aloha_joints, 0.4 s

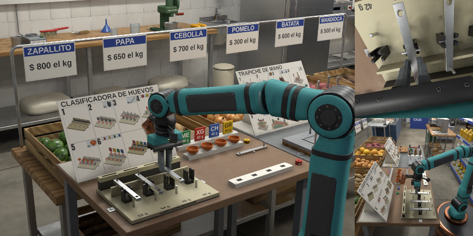R joints -29 -7 109 0 78 21, 517 251 86, 0 0 -100, -14 99 0, 15. Camera -842 872 767, 85 -42 -32, -44 -90 0
[-0.502, -0.120, 1.908, 0.000, 1.353, 0.366, 0.14]

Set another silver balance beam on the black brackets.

[-0.498, -0.113, 1.920, 0.008, 1.345, 0.360, 0.00]
